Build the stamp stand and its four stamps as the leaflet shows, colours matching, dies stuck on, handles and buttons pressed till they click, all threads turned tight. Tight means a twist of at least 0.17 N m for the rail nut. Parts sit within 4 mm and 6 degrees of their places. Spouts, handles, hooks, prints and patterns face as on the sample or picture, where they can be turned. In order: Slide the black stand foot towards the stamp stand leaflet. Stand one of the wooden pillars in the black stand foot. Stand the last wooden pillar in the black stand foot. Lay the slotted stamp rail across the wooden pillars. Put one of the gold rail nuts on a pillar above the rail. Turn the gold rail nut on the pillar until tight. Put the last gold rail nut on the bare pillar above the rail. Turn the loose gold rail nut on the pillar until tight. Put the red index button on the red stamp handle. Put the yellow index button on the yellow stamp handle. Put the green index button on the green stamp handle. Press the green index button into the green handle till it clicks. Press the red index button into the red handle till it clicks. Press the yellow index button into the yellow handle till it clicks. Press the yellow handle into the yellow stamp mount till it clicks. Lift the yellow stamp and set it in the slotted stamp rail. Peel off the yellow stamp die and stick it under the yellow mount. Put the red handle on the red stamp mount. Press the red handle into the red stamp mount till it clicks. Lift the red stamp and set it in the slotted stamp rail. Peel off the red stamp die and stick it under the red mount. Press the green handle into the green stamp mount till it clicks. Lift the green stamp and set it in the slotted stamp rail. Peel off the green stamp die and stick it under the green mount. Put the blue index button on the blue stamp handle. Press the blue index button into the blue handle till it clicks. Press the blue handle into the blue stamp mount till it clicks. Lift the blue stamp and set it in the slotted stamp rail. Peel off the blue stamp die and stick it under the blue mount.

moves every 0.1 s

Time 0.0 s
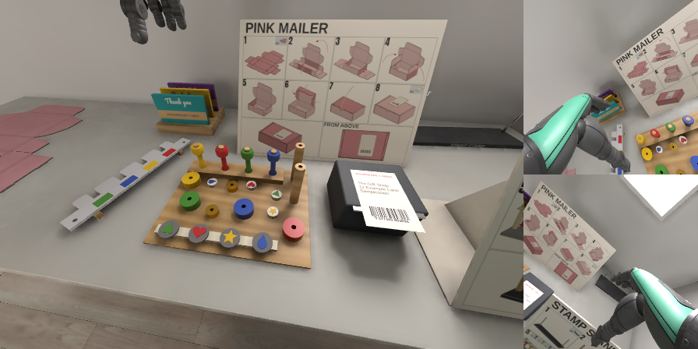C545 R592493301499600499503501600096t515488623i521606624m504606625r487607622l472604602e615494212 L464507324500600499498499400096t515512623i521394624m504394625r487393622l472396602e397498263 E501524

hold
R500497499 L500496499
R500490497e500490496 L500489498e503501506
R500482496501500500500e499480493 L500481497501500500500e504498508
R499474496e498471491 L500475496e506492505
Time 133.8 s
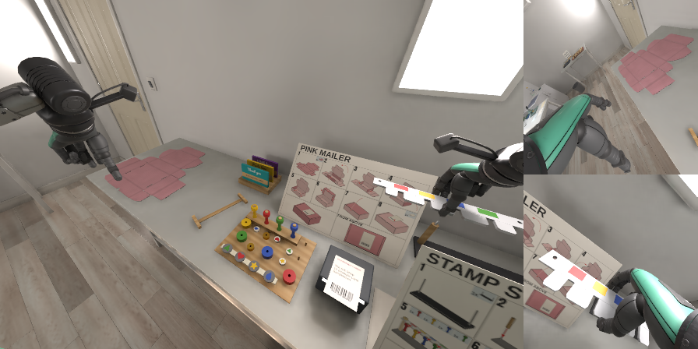C536 R609577326499600500554501584054t516511624i523580625m506580625r490543556l478542551e624531224 L400561340500600501584501445096t515512623i524394624m506393625r490460566l479461559e373533258 E509531

R549488484
R550495485500499499500
R551501487500499500500
R552506488
R552509489
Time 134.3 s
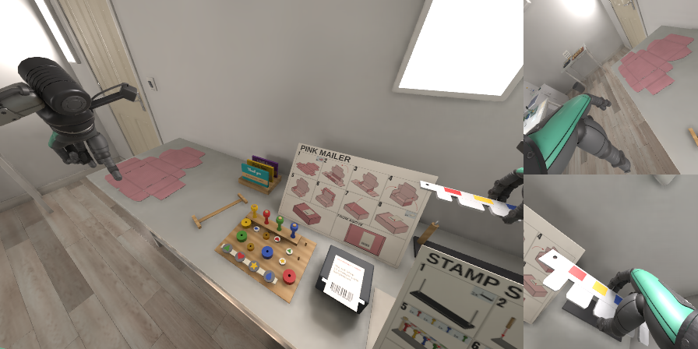C536 R636576318499600500552501585054t516511624i523580625m506580625r490543556l478542551e625537212 L400561340500600501584501445096t515512623i524394624m506393625r490460566l479461559e373533258 E509531

R548513493
R543517499
R535522506
R529526512
R523530517
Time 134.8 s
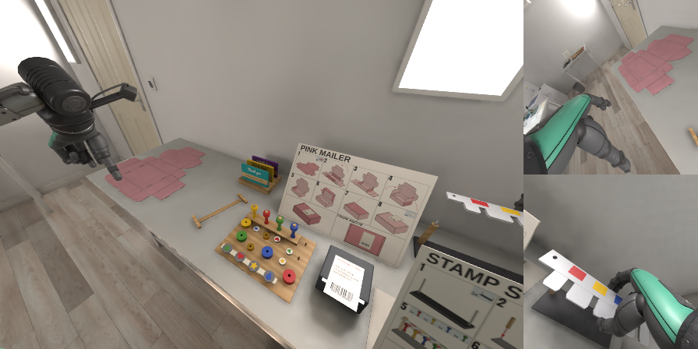C536 R657586319499600500552501585054t516511624i523580625m506580625r490543556l478542551e625537215 L400561340500600501584501445096t515512623i524394624m506393625r490460566l479461559e373533258 E509531

R519533520
R515532518
R511528514
R505521508
R500514503
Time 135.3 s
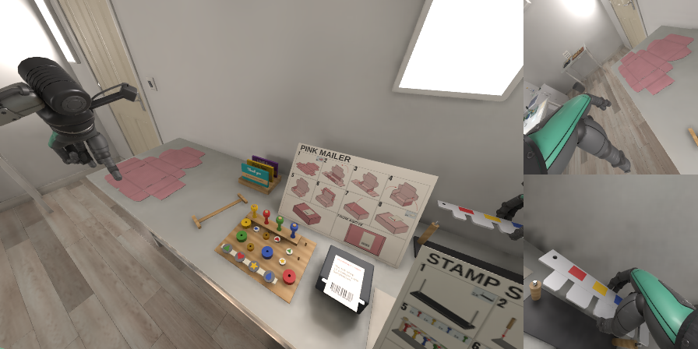C536 R665602326499600500552501585054t516511624i523580625m506580625r490543556l478542551e624536227 L400561340500600501584501445096t515512623i524394624m506393625r490460566l479461559e373533258 E509531

R499506500
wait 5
R499498500
hold
R499498500
Rt501530494m500486497
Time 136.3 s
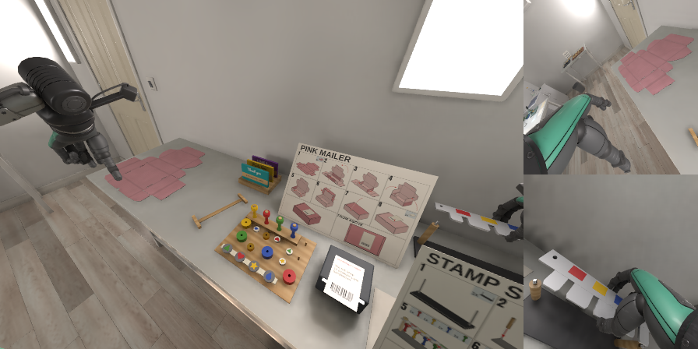C536 R665604326499600500553500585054t516511624i523580625m506580625r490543556l478542551e624536228 L400561340500600501584501445096t515512623i524394624m506393625r490460566l479461559e373533258 E509531

hold
hold
R497499496
R494500492500500499500
R492501487
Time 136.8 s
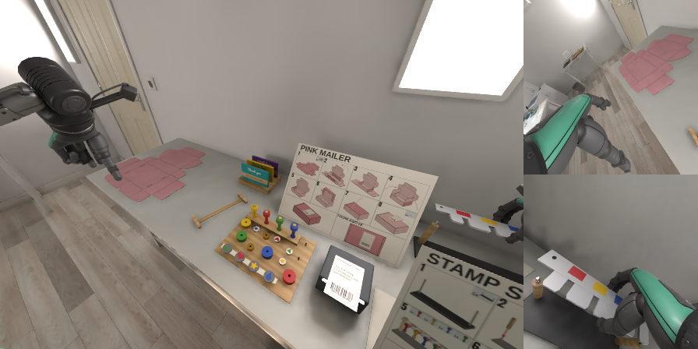C536 R663604325500600500553500585054t515511624i523580625m507580625r490543556l478542551e624536225 L400561340500600501584501445096t515512623i524394624m506393625r490460566l479461559e373533258 E509531

R491501484499501499500
R490501483499501499500
R490501485
R493502490499500499500
R497502496499500498500
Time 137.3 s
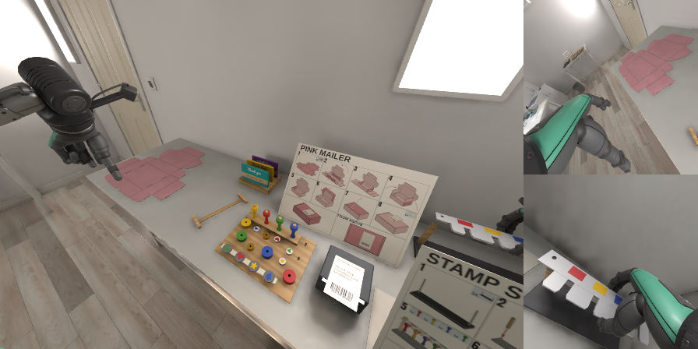C536 R659605318502600499553500584054t515511624i523580625m507580625r490543556l478542551e625538217 L400561340500600501584501445096t515512623i524394624m506393625r490460566l479461559e373533258 E509531

hold
R500500500499500500500
hold
hold
hold
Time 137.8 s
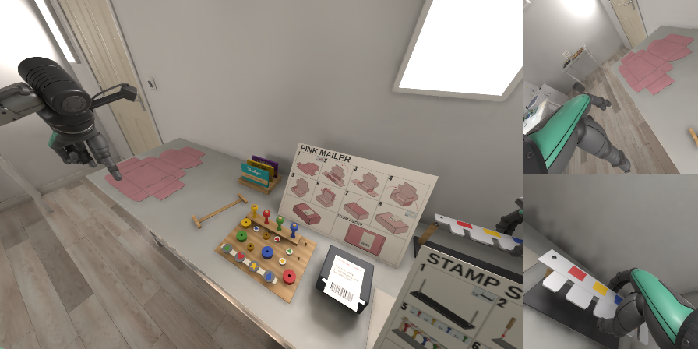C536 R659606317503600498553501585054t515511624i523580625m507580625r490543556l478542551e625538217 L400561340500600501584501445096t515512623i524394624m506393625r490460566l479461559e373533258 E509531

R499501499500500499500
R499502499500501499500
R499502499499501498500
R499501500
R499502500499500498500
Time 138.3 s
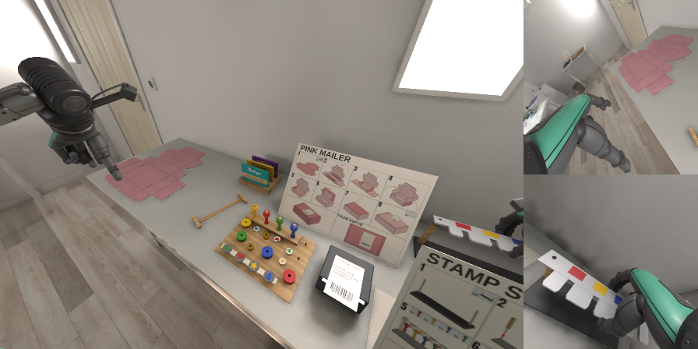C536 R659607317505600497554500584054t515511624i523580625m507580625r490543556l478542551e625538217 L400561340500600501584501445096t515512623i524394624m506393625r490460566l479461559e373533258 E509531

hold
R499500500499500499500t503530494
hold
hold
hold
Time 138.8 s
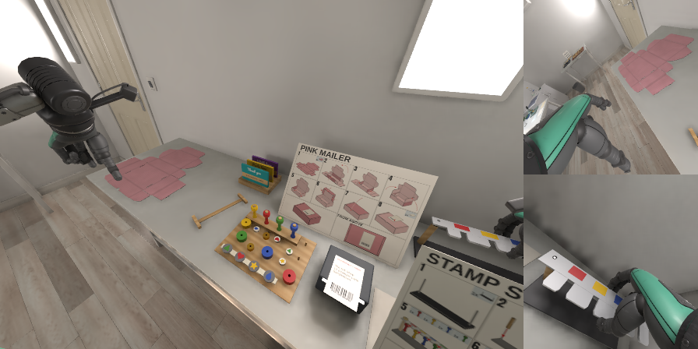C536 R659608317506600495554500584054t516511624i523580625m507580625r490543556l478542551e625538218 L400561340500600501584501445096t515512623i524394624m506393625r490460566l479461559e373533258 E509531

hold
R500501500
R500503500
R500503499
R500501500
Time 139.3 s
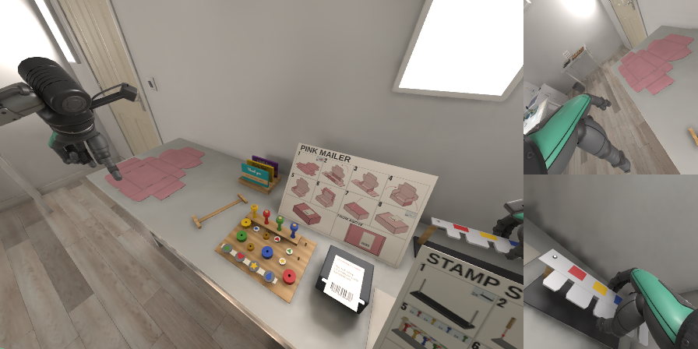C536 R659609317506600495554500584054t516511624i523580625m507580625r490543556l478542551e625538218 L400561340500600501584501445096t515512623i524394624m506393625r490460566l479461559e373533258 E509531

R499500500
R498500501500500499500
R499500500
R500500500499500499500
hold
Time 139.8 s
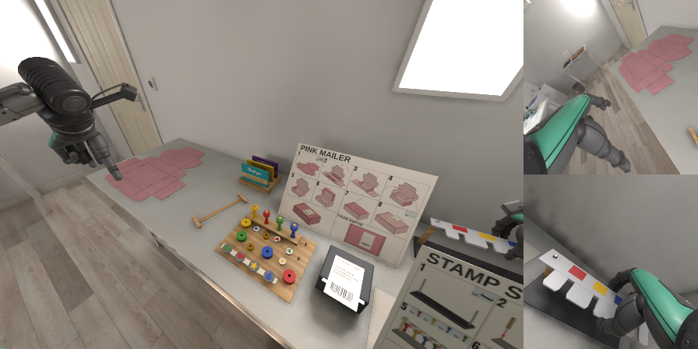C536 R659610317507600495554500584054t516511624i523580625m507580625r490543556l478542551e625538219 L400561340500600501584501445096t515512623i524394624m506393625r490460566l479461559e373533258 E509531

hold
hold
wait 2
R500499500501500501500
R501500500502500502500
R501501500
